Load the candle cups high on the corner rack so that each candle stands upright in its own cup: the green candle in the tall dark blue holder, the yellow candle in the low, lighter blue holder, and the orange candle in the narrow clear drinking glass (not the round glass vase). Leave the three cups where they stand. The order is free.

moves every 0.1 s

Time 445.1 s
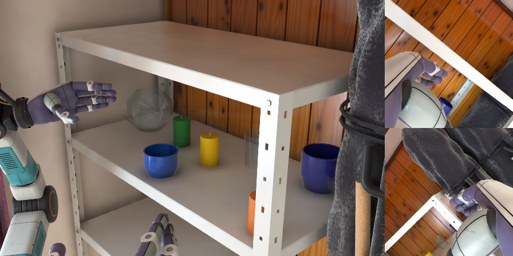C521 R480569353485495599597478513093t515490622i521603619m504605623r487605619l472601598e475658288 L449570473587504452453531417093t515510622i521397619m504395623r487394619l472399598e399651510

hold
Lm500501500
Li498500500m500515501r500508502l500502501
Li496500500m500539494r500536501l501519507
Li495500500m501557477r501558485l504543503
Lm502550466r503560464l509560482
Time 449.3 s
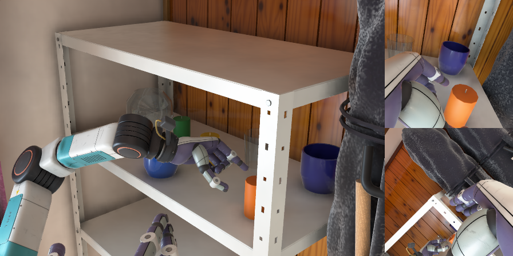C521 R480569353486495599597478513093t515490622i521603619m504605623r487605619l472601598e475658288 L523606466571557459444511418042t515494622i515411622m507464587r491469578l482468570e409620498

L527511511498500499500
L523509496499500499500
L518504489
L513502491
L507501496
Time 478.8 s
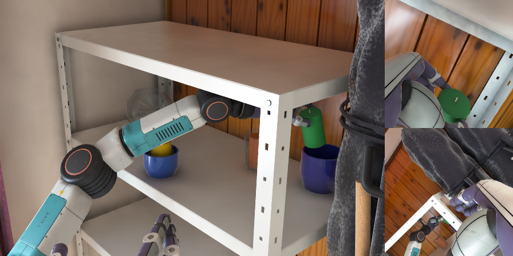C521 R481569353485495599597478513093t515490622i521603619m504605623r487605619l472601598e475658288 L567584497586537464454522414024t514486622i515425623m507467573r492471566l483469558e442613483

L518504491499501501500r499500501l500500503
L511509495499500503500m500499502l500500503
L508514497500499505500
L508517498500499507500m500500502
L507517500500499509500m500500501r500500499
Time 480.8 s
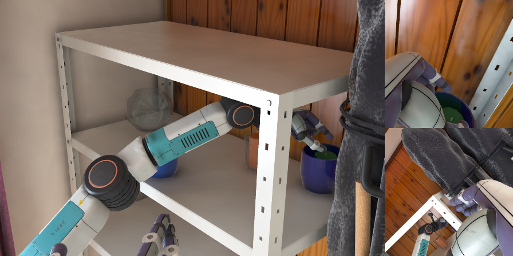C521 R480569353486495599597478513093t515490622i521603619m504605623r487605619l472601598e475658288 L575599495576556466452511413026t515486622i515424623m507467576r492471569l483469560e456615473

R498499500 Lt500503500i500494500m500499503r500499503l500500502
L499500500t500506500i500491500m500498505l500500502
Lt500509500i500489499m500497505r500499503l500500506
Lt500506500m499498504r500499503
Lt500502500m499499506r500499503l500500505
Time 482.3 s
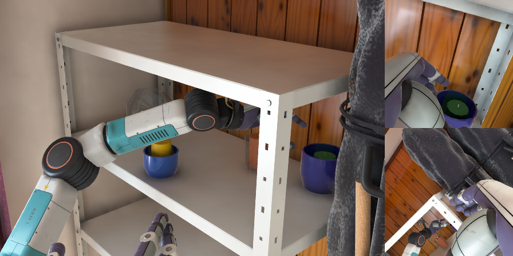C521 R480569353485495599597478513093t515490622i521603619m504605623r487605619l472601598e475658288 L555593488580553471453525415042t515494622i515411622m506464586r492468578l482468570e432609484

L456509480502500504500
L456509480501500505500
L455508480500500506500
L454505479499500506500
L454502480498499506500
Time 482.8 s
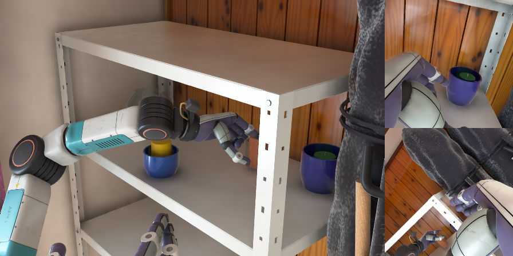C521 R480569353485495599597478513093t515490622i521603619m504605623r487605619l472601598e475658288 L532597478576558472452522415042t515494622i515411622m506464586r492468578l482468570e411610490

L454500480498499506500
L454499480497500505500
L454499481496500505500
L454499481496500505500
L455498481496500505500
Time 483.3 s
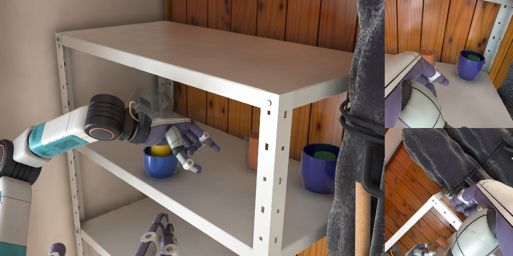C521 R480569353485495599597478513093t515490622i521603619m504605623r487605619l472601598e475658288 L504597466572563469452513413042t515494622i515411622m506464586r492468578l482468570e396613493

L458498482496499504500
L463499484497499503500
L469499487497500503500
L474499490498500503500
L482499493498500502500
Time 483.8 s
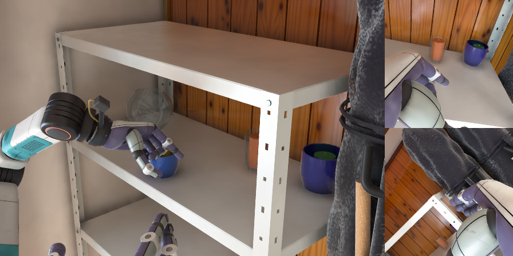C521 R480569353485495599597478513093t515490622i521603619m504605623r487605619l472601598e475658288 L487597459569564467452506412042t515494622i515411622m506464586r492468578l482468570e387616492

L492499497
hold
hold
hold
hold
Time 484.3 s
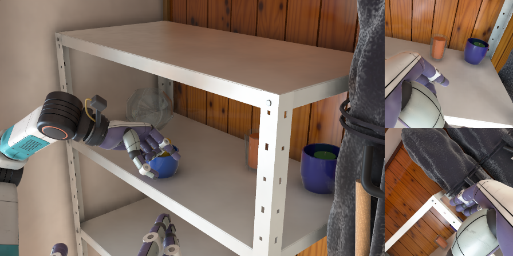C521 R480569353485495599597478513093t515490622i521603619m504605623r487605619l472601598e475658288 L486597459569564466452505412042t515494622i515411622m506464586r492468578l482468570e386616492

hold
L499499500
L502500499
hold
hold
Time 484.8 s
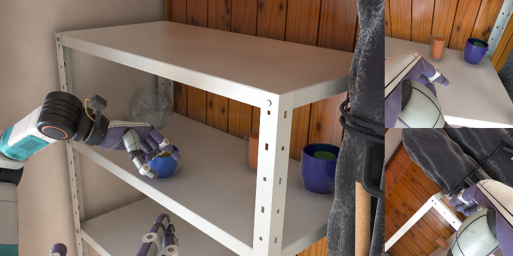C521 R480569353486495599597478513093t515490622i521603619m504605623r487605619l472601598e475658288 L486597459569564466452505412042t515494622i515411622m506464586r492468578l482468570e386616492

hold
hold
hold
hold
hold
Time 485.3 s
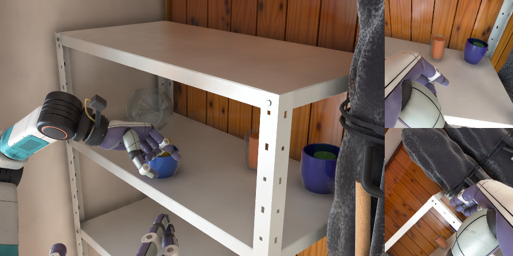C521 R480569353486495599597478513093t515490622i521603619m504605623r487605619l472601598e475658288 L486597459569564466452505412042t515494622i515411622m506464586r492468578l482468570e386616492

done
